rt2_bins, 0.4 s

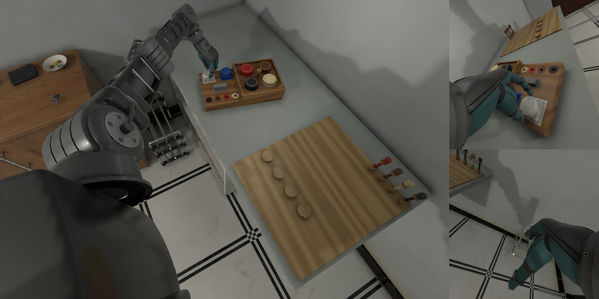R 367 -465 928, 0 0 -100, 100 0 0, 96, tips 15 -12 123, 21 106 124, 4 106 125, -13 107 122. L 334 762 841, 0 0 -100, -65 76 0, 15, tips -6 -25 124, 36 -66 125, 7 -44 69, -10 -42 62. Base. Head 72 64. Camera 179 59 1500, 14 42 -90, 95 -31 0

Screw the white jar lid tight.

0 128 128 128 128 128 128 0 128 128 128 128 128 128 128 128 128 128 128 128 128 128 128 128 128 128 174 146 132 128 112 124 128 128 128 128 128 128 128 128 128 128 128 128
